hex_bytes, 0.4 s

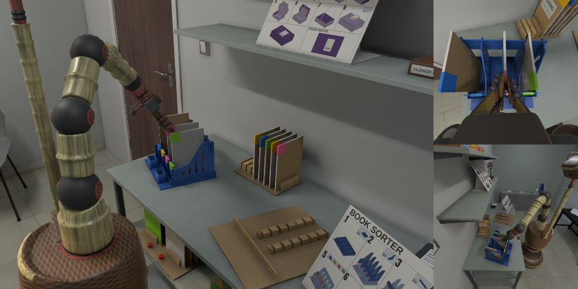R -220 696 1602, 51 85 15, 40 -8 -91, 6. Base. Camera 917, 0 44 90, 100 1 0

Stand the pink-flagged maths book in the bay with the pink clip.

7D8805832800800800FFE800800800
